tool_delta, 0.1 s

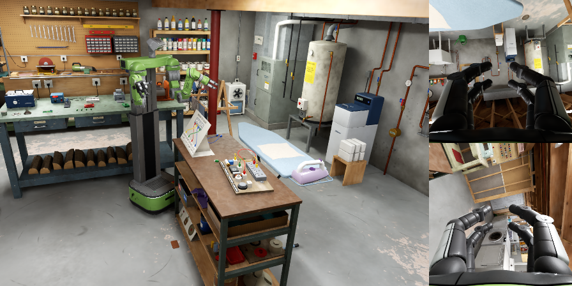R -450 523 2068, 44 11 -89, -15 -97 -19, 30, tips 18 -23 147, 18 23 147, -18 23 147, -18 -23 147. L 26 603 2685, 78 48 40, -40 -11 91, 30, tips 19 23 147, 18 -22 146, -18 -23 146, -18 23 146. Base. Camera 1091, 1 39 92, 100 -4 0

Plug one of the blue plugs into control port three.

R500500500500500500500 L500500500500500500500t500500500i500500500m500500500r500500500 B508544442
